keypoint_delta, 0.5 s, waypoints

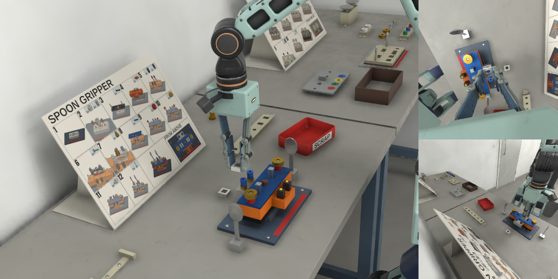R 10 670 1115, 1 100 -1, -87 1 50, 23. Base. Camera 814, -4 48 87, 100 8 0

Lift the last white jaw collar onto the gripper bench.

R445582540492499504505499497 B500500500
